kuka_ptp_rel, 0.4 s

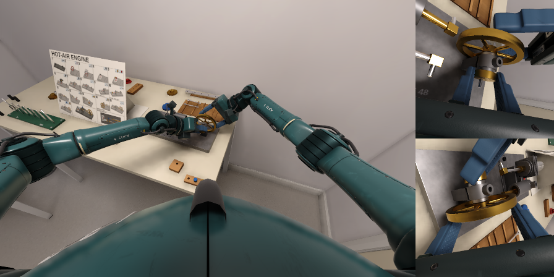R joints 58 9 -53 41 -86 65 26, 611 -2 84, 7 75 -66, 24 63 74, 77. L joints 59 34 -83 87 -113 28 44, 557 29 78, 44 -64 -63, -29 -77 57, 30. Torso joints 458. Base. Head 0 50. Camera 105 1 562, 64 0 -77, 0 -100 0

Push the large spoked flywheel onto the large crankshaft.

R: PTP_REL {A1 -1.49, A2 1.60, A3 -0.60, A4 4.67, A5 -0.65, A6 -0.89, A7 2.72}
R: GRIP(77.0)
L: PTP_REL {A1 0.55, A2 -1.32, A3 -0.05, A4 -2.26, A5 2.04, A6 -0.06, A7 -1.99}
L: GRIP(1.4)
